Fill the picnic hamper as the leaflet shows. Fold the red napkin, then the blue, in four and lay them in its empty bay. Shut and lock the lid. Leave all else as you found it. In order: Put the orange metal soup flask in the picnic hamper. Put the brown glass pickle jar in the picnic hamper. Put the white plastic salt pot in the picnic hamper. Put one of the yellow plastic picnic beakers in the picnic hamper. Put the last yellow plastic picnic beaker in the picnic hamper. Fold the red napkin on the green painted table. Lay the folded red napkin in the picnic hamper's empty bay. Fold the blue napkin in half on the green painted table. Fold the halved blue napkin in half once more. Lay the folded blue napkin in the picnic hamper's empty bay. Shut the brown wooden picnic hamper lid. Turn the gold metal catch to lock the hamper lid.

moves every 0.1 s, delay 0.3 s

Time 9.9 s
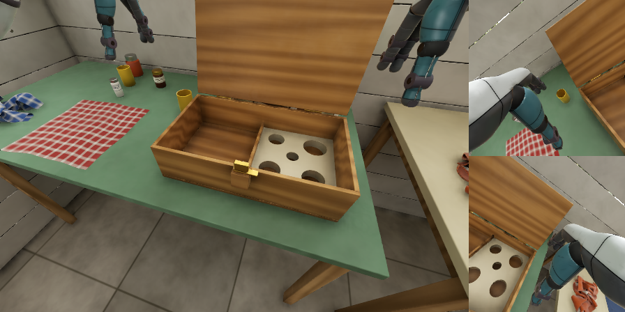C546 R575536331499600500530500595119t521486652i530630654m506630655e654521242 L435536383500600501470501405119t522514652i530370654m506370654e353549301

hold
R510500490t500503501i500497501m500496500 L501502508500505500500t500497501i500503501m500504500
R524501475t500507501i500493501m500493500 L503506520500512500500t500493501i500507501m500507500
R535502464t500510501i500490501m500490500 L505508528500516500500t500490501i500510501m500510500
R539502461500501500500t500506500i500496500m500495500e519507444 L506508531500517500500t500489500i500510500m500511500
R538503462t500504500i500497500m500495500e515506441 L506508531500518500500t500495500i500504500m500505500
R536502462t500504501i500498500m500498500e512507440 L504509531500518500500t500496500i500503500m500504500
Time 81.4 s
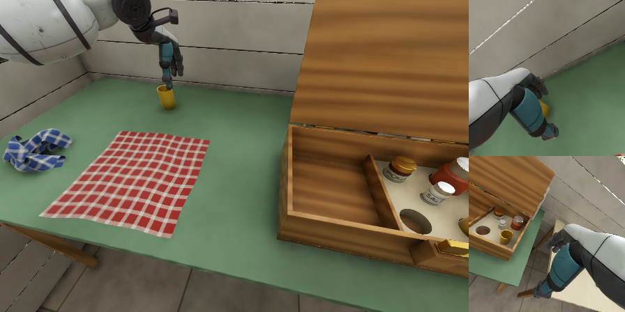C546 R662540241500600500534500594100t521498654i530618654m506618654e639540118 L448568410500600499495499400084t521495653i530390655m505390655e359529308

L478521526501497500500
L489529513
L497523504
L500509500
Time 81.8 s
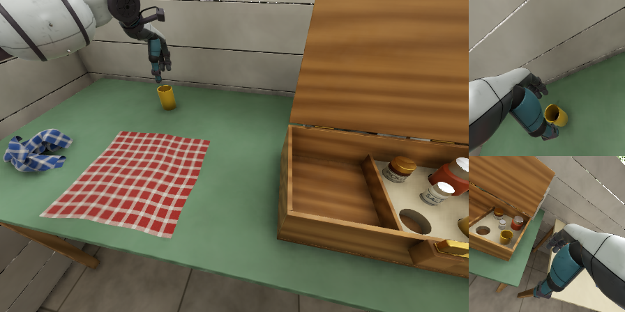C546 R662541241500600500534500594100t521498654i530618654m506618654e639540118 L434571426500600499501499400084t521495653i530390655m505390655e361530310

hold
hold
hold
hold
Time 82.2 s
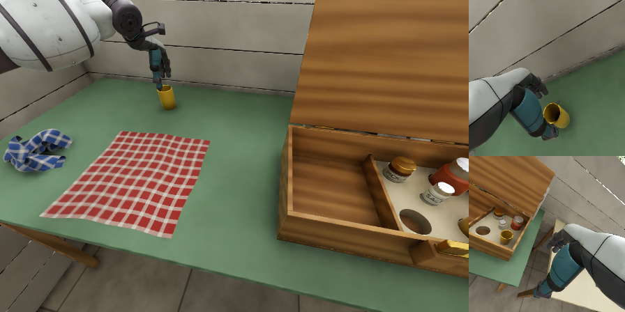C546 R662541241500600500534500594100t521498654i530618654m506618654e639540118 L432578428500600499501499400084t521495653i530390655m505390655e361533310

hold
L500500499
hold
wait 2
L499512502t500496500i500503500m500504500
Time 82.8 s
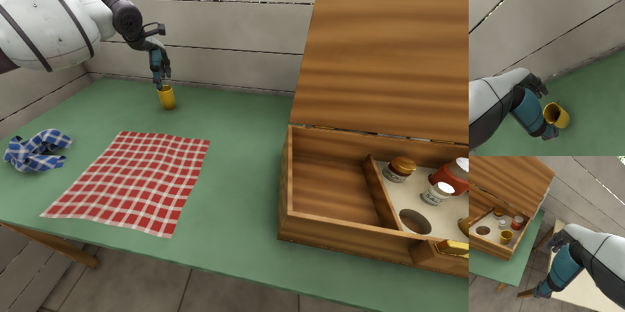C546 R662541241500600500534500594100t521498654i530618654m506618654e639540118 L432578428500600500501500400084t521495653i530390655m505390655e361533310

L499524504t500494500i500505500m500505500
L499531503i500505500m500505500
L500528501t500495500i500505500m500505500e499505499
L499517500t500496500i500505500m500505500
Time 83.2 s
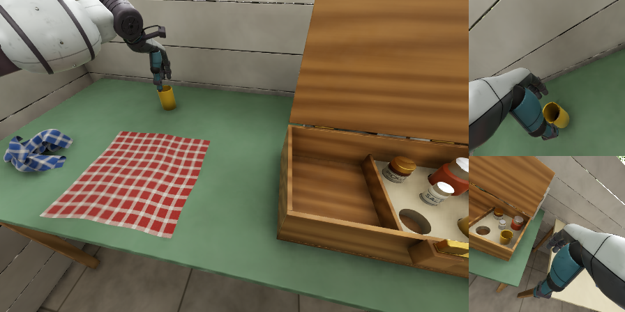C546 R662541241500600500534500594100t521498654i530618654m506618654e639540118 L432582428500600500501500400080t521493653i530392655m505392655e361533311

L500504500t500496500i500505500m500505500
Lt500496500i500505500m500505500
Lt500496500i500505500m500505500
Lt500496500i500505500m500505500
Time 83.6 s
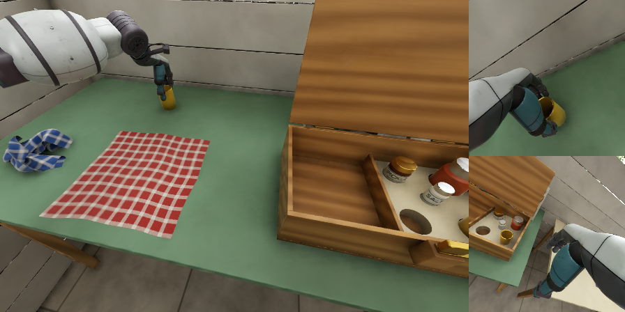C546 R662541241500600500534500594100t521498654i530618654m506618654e639540118 L432591429500600500501500400068t521487653i530399655m505398655e361536310

Lt500496500i500505500m500506500
Lt500496500i500505500m500506500
Lt500496500i500505500m500506500
Lt500498500i500501500m500501500
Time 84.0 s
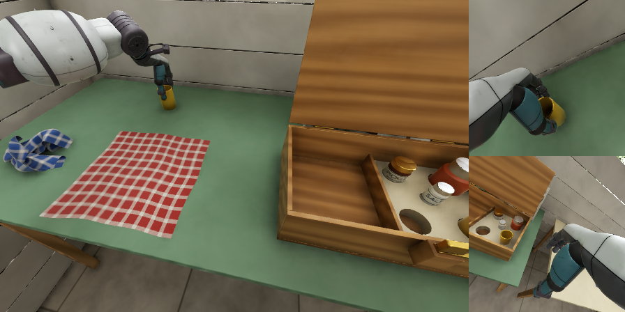C546 R662541241500600500534500594100t521498654i530618654m506618654e639540118 L432591429500600500501500400057t521482653i530405655m505405655e361536310

Lt501491499i500504499m500502499
Lt501484498i500508498m500504498
Lt501483497i500510498
Lt501482497i500511498m501507498
hold
Lt501483498
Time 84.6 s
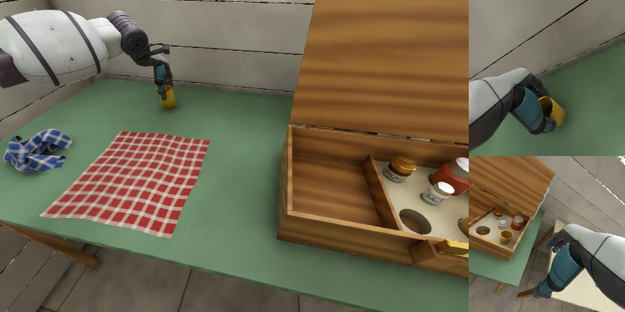C546 R662541241500600500534500594100t521498654i530618654m506618654e639540118 L432591429500600500501500400051t522480653i530408654m505408655e361536310

hold
hold
hold
hold
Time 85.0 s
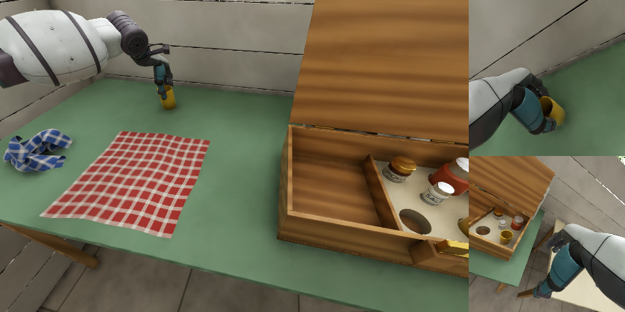C546 R662541241500600500534500594100t521498654i530618654m506618654e639540118 L432591429500600500501500400050t521479653i531408654m506408654e361536310

L500499500
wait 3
L500487500
L500473500500501500500
L500457500500502500500
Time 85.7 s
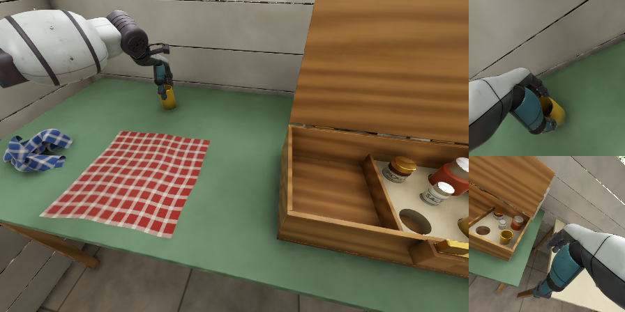C546 R662541241500600500534500594100t521498654i530618654m506618654e639540118 L432591429500600500501500400050t521479653i531408654m506408654e361536310

L501449499500504500500
L503445496500505500500e501481500
L505448490500505501500
L512456478500505501500
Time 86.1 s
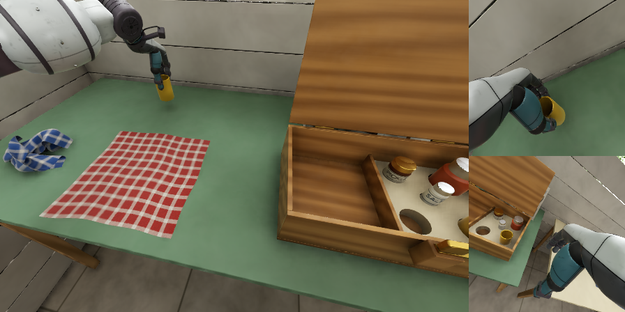C546 R662541241500600500534500594100t521498654i530618654m506618654e639540118 L432577429501600500499500400050t521479653i531408654m506408654e361534310

L519469466500505500500
L524483458499504500500
L527493454499504500500
L531499454499504500500e492498492
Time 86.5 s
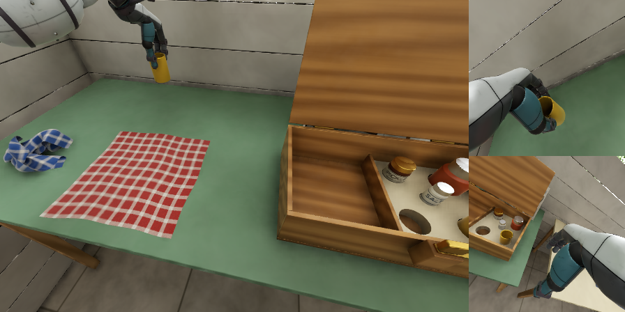C546 R662541241500600500534500594100t521498654i530618654m506618654e639540118 L436557422500600501492501400050t521479653i531408654m506408654e361527310

L533500456499504500500e495497495
L537500458499504499500e500498501
L540501460499504499500e505497504
L543501464499505500500e509495509
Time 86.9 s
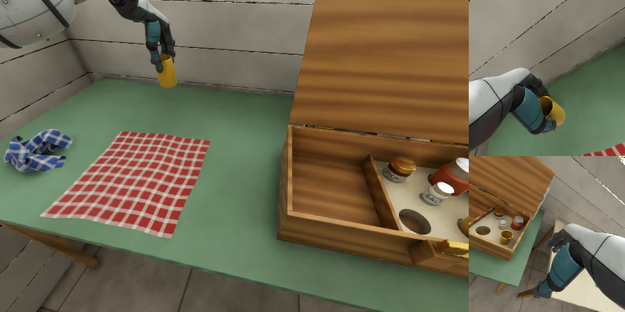C546 R662541241500600500534500594100t521498654i530618654m506618654e639540118 L448554403500600501486501401050t521479653i531408654m506408654e357527305

L545501467499505500500e514495514
L546501468498504500500e517495517
L547500469499504500500e520494519
L547500470499504500500e523492520
